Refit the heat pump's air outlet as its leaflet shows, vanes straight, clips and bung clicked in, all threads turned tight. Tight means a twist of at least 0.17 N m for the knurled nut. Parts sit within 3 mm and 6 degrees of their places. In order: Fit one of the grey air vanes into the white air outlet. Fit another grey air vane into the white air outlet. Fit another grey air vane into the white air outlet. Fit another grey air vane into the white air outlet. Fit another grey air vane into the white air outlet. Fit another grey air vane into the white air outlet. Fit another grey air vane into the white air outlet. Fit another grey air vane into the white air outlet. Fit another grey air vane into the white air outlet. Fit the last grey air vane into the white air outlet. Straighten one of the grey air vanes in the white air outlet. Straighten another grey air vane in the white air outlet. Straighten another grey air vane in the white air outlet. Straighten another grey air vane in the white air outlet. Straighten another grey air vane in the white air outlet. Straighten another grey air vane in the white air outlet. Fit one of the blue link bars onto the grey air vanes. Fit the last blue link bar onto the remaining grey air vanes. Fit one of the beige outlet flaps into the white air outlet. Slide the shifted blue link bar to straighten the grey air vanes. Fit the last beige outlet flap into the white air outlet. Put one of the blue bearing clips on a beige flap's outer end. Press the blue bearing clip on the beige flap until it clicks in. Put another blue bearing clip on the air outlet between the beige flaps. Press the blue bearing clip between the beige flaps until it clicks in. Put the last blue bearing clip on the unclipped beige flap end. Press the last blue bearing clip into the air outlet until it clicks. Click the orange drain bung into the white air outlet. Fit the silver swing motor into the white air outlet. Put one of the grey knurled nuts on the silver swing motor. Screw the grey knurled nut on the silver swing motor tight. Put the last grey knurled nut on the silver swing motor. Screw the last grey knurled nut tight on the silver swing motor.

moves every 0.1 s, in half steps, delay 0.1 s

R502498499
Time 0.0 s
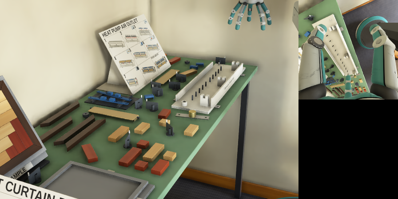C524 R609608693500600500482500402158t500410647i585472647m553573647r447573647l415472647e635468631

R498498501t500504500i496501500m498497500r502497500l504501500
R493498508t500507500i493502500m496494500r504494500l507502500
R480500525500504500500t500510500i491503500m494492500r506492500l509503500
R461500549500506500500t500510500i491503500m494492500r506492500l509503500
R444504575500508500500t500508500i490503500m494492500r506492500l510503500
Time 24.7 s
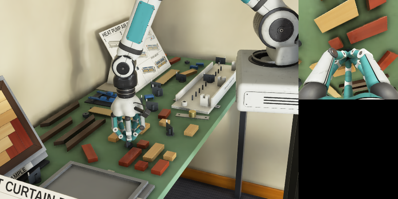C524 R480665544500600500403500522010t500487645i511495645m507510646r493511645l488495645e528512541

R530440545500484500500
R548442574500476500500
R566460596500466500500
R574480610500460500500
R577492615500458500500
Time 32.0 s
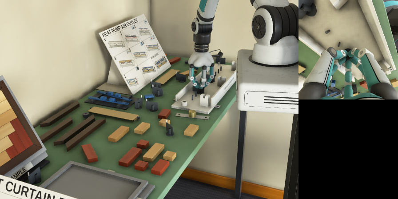C524 R551662651498600497456497410025t500477646i519494646m511516646r488516646l481494645e571513600

R489442492
R466452473500498500500m503504500l496498500
R439470454500496500500
R414486436502496499500
R396494426502496499500l499500500
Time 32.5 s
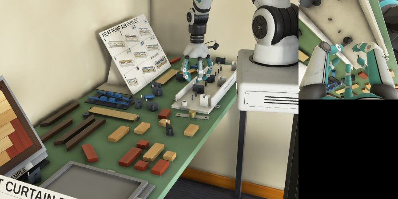C524 R544652646498600498458497409053t500465647i533489647m520528647r480528646l467489647e569507592

R388498419502496499500
R388498419502496499500
R391500421500494500500
R399502426500496500500
R421516441501498502500
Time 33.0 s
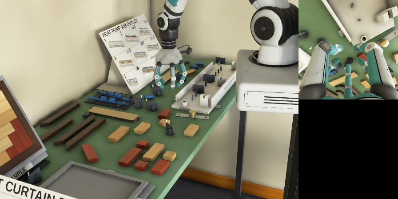C524 R512651623501600500462500408053t500465647i533489647m520528647r480528646l467489647e551506579

R448530461501498502500
R475532480
R492524493
R500510500
hold
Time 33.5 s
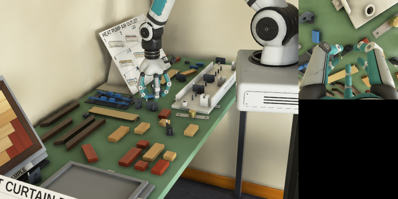C524 R501658616501600500463500407053t500465647i533489647m520528647r480528646l467489647e545511579

hold
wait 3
R503500501
hold
hold
hold
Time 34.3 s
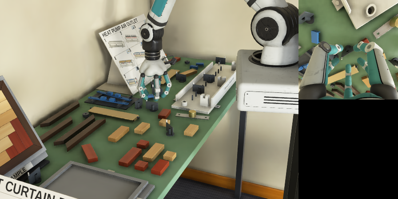C524 R502658616500600500463500407053t500465647i533489647m520528647r480528646l467489647e545511579

R501502502t500504500i497501500m498497500r502497500l504501500
R501506502500498500500t500508500i493502500m496494500r504495500l507502500
R501514502t500511500i491503500m494492500r506492500l510503500
R501520502t500511500i489503500m493491500r506491500l511503500
R503524501t500511500i489504500m493490500r507490500l511504500
R503522501t500511500i488504500m493490500r507490500l512504500
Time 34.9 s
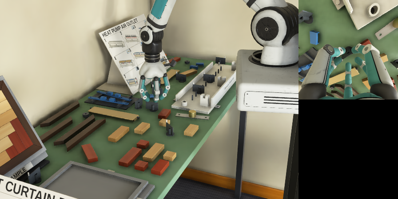C524 R501661617500600500464500407034t500476647i525492647m515521647r485521647l476492647e543513580

R502518499t500506500i494502500m497495500r505493500l506502500
R502512499t500505499i494502499m497495499l506502499
R502506499i496501498m498497498r502497498l504501498
Rt500506497i492503496m495493496r504494496l508503496
Rt500509495i488504493m492489493r507490493l512504493
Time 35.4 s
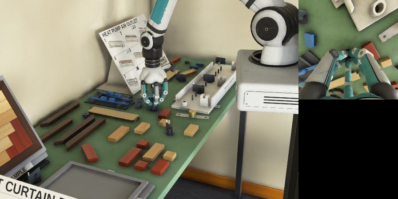C524 R502666617500600500464500407012t500487646i514495646m508512646r491512646l487495647e541516582

Rt500509495i487505492m491488492r508489492l514505492
Rt500502499i496502498m498496498r502496498l504502498
Rt500499500i499501499m499498499r501499499l502501499
Rt500500499
Rt500501500i499502499l502502499
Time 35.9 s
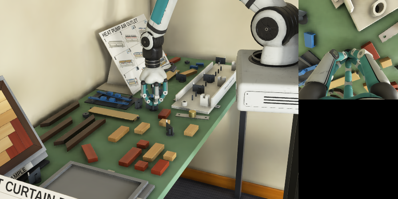C524 R502666617500600500464500407009t500489646i512495645m507510646r493511645l489495646e541516582

Ri498502499
hold
R502496499l503502498
R503490501t500499501i500501501m501499501r500499501l499501501
R506480503
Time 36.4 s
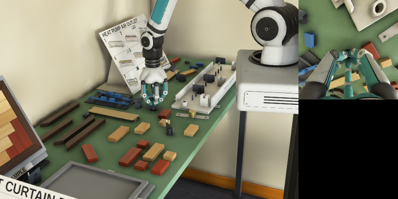C524 R502665617500600500464500407010t500488646i512495646m507511646r492512646l488495646e542515582

R521456516t500499500i500502501r500498501
R541434532500502500500
R569422553500504500500r501497500
R590428571500504500500i499503500m500498499l501502499
R604452582500504500500
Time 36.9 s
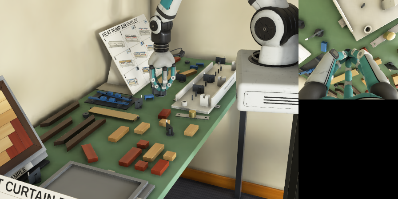C524 R515649628500600500462500408011t500487647i513495647m508511647r493511648l487495647e556505581

R606474587500504500500m500497499
R606490587499504498500i498503499r501497498
R606498587499504498500
R605504585501504497500i498503498m499496498l501503499
R600510579502504499500r500497498
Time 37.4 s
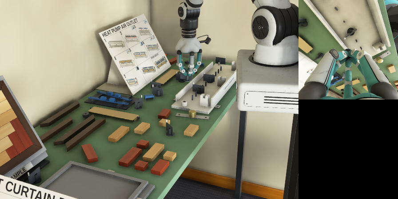C524 R544646651500600499458499409010t500487646i512496648m508511647r493511647l488495647e570506591

R577528560r500496498l502503499
R554544538
R528540521i498503498r501496498
R509526508502502499500
R502512499m499496498l502504498
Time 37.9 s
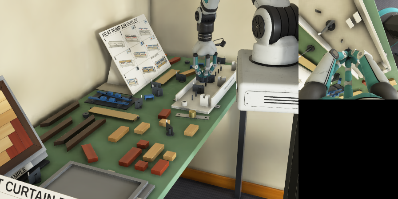C524 R556654662500600500457499410010t500487646i512496647m507511647r492511647l488495647e575512600

hold
hold
R499498498m500495497
hold
R498498497
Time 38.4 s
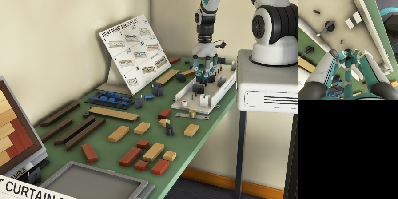C524 R556656661500600500456500410010t500487646i512496647m508511647r492511647l488495647e574513600

Ri498504498m499495498r501495497l502504498
hold
hold
Rr501495498
R501500497498500501500l502505498
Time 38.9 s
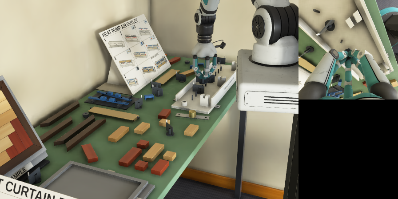C524 R556656661500600500456500410010t500487646i512496646m508511646r493511646l488495646e574513600

R501502497497500502500l502505499
R501504497495500503500i497504499
R501504497495500503500
R500506496
R501508497i497505498m499494498l503505498
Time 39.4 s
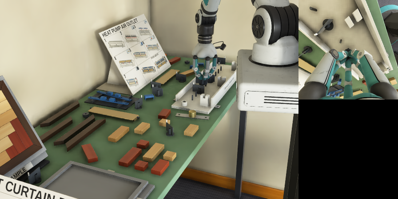C524 R556657661498600496456496410010t500487646i512496647m508511647r492511647l488496647e574515602

R501508497
R501510497
R502498499
R500490500i498505498
Rr502494498
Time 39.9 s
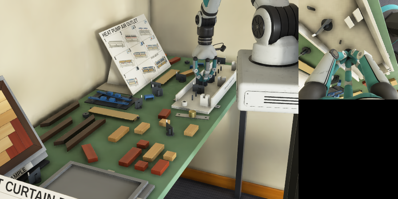C524 R556657661498600496456496410010t500487646i512496647m508510647r492511647l488496647e574515602

hold
Rm498494497
hold
Rr501494497
R501496497
R501492497
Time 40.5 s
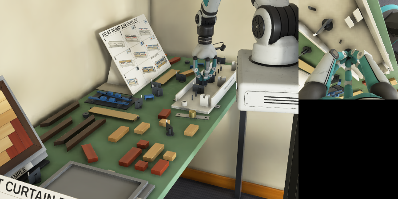C524 R556657661498600496456496410009t500487646i512496647m508510647r493510647l488496647e574515602

R501490497r501494497
R501490497
Rl502506497
Ri498506497r501494496
hold
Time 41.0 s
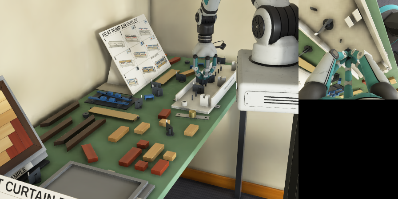C524 R556656661498600496456496410009t500487646i512496647m508510647r493510647l488496646e575514601

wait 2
Rl503506498
Rm498493496
Ri498506498
R503498498l503506498
Rr501493498
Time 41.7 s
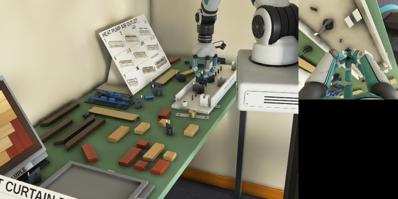C524 R556656661498600496456496410009t500487646i512496646m507510646r493510646l488496646e575514601

R501498497i498506499
hold
Rr502493497l503506498
Rm498493497
hold
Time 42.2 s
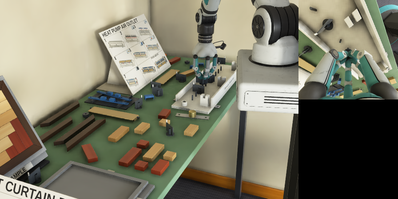C524 R556656661498600496456496410009t500487646i512496647m507510646r493510647l488496647e575514601

R501502497498500501500
R499504498
R500506500498500501500i498507498
R502506499498500501500
R501506497
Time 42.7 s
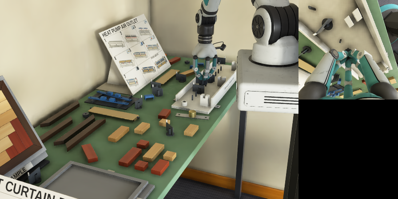C524 R556657661497600495457494410009t500487646i512496647m507510647r493510647l488496647e575515602

R501506497
R499508498
R499508498m498493496
R501508497
R501508497i497506497r502493496l502507497
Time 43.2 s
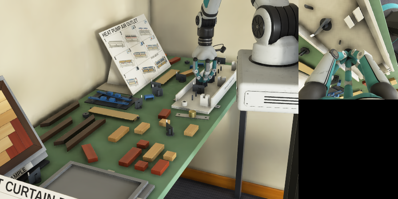C524 R556660661497600494456494410009t500487646i512496647m507510647r493510647l488496647e574517604

R501508497
R499508498
R500508500
R502508499
R501508497l502507498
